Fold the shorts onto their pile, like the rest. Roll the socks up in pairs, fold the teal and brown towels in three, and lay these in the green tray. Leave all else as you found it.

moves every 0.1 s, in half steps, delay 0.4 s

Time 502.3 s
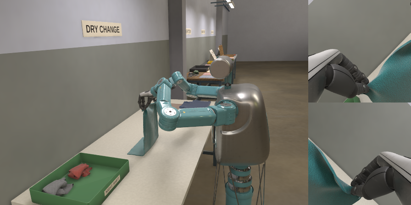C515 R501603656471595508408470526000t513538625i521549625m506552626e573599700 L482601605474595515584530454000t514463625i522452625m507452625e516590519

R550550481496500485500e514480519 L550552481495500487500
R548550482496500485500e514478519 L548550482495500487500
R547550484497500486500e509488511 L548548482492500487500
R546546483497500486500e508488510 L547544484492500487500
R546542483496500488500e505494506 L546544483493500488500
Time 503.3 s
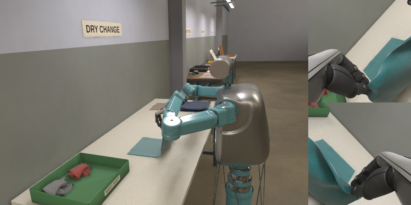C515 R528630645494600502404494527000t513538625i521549625m506552626e578600706 L509628595496600503588505452000t514463625i522452625m507453625e518599512

R530524489498500492500e498502499 L528524490496500492500
R516514494e498496499 L516514494
R506506499499500497500
hold
R500500500 L500500500
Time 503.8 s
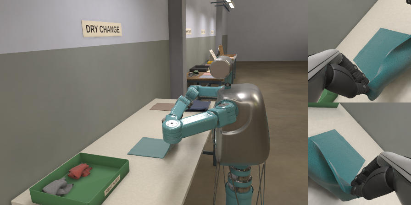C515 R537639642503600499404504527000t513538625i521549625m506552626e578601706 L519637591504600498588496452000t514463625i522452625m507453625e519603511

hold
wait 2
R499510504499500494500 L497514501498502496500
R498520506498502489500 L493528500494504491500
R494526508496502485500 L487536501492504487500
R492528509495502482500 L483538503491504484500
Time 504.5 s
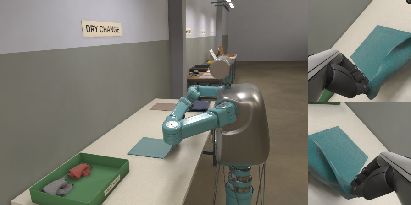C515 R541641641507600498404507527000t513538625i521549625m506552626e578600706 L522639590507600497588493452000t514463625i522452625m507453625e519604511

R485530511494502481500 L478536507491504482500e497506508
R475530512493502478500 L472534510489502480500
R463528516493502475500 L461530514486500478500
R454528517492500473500 L453528519487500477500
R454532517491500474500 L452530518487500477500
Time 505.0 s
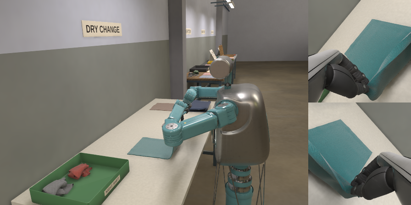C515 R540646642517598495405517527000t513538625i521549625m506552626e579603707 L520646590515598491585482451000t514463625i522452625m507453625e519606511

R458536515491500477500 L454536517488500479500t505474487
R459538513493500478500 L460538516488500482500
R462540513495500479500 L463540516490500483500
R468540512495500482500 L465540515490500483500t504482493i498508496m498503497
R470538511495500482500e480508472 L468540512491500484500m498504497
